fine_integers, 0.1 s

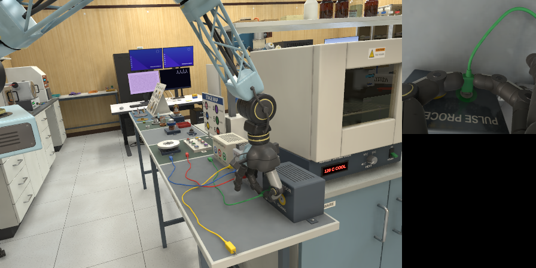R 681 -354 897, 10 1 -100, 21 98 3, 11, tips 0 -20 157, 30 96 176, 0 15 160, -30 95 176. Camera 100 -828 1308, 59 76 -27, 78 -62 -8
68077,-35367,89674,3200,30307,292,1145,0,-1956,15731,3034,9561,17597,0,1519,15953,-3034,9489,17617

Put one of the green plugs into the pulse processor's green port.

68760,-35581,89707,2919,30360,279,26,0,-269,14740,3034,9541,17605,0,-1197,14221,-3034,9452,17633
